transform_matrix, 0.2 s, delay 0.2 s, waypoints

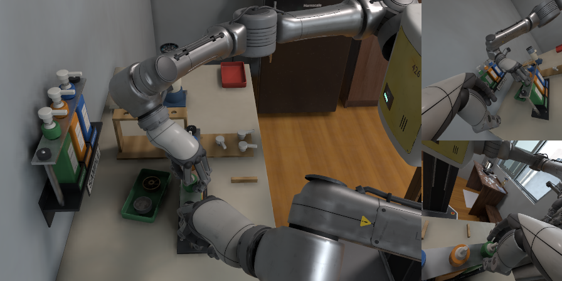R 621 168 970, -2 1 -100, -79 61 2, 37, tips 14 24 134, 25 77 136, 6 77 136, -11 43 71. L 588 393 1064, 30 -30 -91, -64 64 -42, 30, tips 15 -28 134, 26 -73 135, 7 -74 135, -11 -43 71. Base. Camera 575 807 1638, 0 -75 -66, -100 2 -2
right matrix: -0.613 -0.790 -0.016 0.621 -0.790 0.613 0.007 0.168 0.004 0.017 -1.000 0.970; gripper: 0.037; thumb: 0.014 0.024 0.134; index: 0.025 0.077 0.136; middle: 0.006 0.077 0.136; ring: -0.011 0.043 0.071
left matrix: -0.708 -0.639 0.299 0.588 -0.706 0.642 -0.300 0.393 0.000 -0.424 -0.906 1.064; gripper: 0.030; thumb: 0.015 -0.028 0.134; index: 0.026 -0.073 0.135; middle: 0.007 -0.074 0.135; ring: -0.011 -0.043 0.071
base: 0.000 0.000 0.000

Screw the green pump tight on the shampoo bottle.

right matrix: -0.808 -0.589 -0.009 0.620 -0.589 0.808 0.019 0.168 -0.004 0.021 -1.000 0.969; gripper: 0.012; thumb: 0.016 0.039 0.131; index: 0.025 0.065 0.134; middle: 0.006 0.066 0.133; ring: -0.011 0.043 0.070
left matrix: -0.708 -0.639 0.299 0.588 -0.706 0.642 -0.300 0.393 0.000 -0.424 -0.906 1.063; gripper: 0.031; thumb: 0.014 -0.027 0.134
